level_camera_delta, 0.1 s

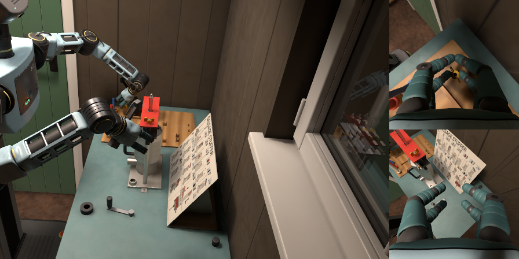R -73 652 852, 43 71 56, 79 0 -61, 28, tips 19 -22 131, 19 22 131, -19 22 131, -19 -23 131. L -255 1025 1651, -45 82 35, 61 0 79, 0, tips 19 8 130, 19 -6 131, -19 -13 132, -19 17 132. Base. Camera 1870, 7 57 82, 99 -13 0

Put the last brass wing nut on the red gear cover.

R500500500500500500501i500500500m500501500r500500500 L519468471497522498500t500498499i500503498m500507498r500494498 B500500500
